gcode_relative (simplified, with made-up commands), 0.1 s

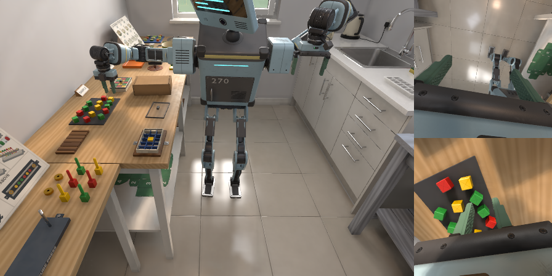R 160 -664 92, -1 1 -100, 9 100 1, 34. L 332 320 300, 0 0 -100, 0 -100 0, 110. Base. Camera 1331 -51 675, -80 -5 -60, -6 100 1

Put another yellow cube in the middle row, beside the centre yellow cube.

T1 G91 G1 X-9.6 Y-8.4 Z-7.3 A-0.2 B-0.2 C-0.2 S34.5
